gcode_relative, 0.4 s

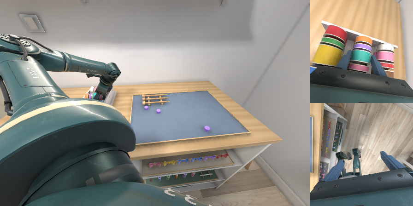R 379 -295 1107, 0 0 -100, 0 -100 0, 110. L 168 694 845, -48 46 -75, 56 81 14, 56. Base. Head 49 37. Camera 87 65 1186, 53 60 -60, 75 -66 0

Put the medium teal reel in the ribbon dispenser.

T2 G91 G1 X-0.1 Y-0.1 Z-4.8 A0.1 B0.0 C-0.2 S46.5
